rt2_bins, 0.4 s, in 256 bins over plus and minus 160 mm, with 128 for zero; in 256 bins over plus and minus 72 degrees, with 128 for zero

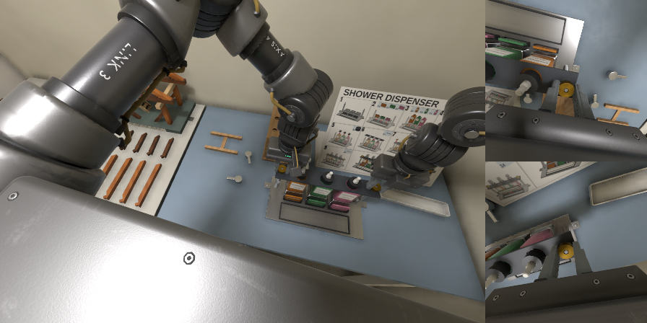R 465 -289 140, 0 0 -100, -6 -100 0, 25. L 445 -10 140, 0 0 -100, -6 100 0, 25. Base. Camera 117 20 677, 50 15 -85, 29 -96 0

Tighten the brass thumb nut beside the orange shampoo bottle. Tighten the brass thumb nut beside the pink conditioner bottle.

0 128 128 128 128 128 128 163 128 127 128 128 128 128 163 128 128 128
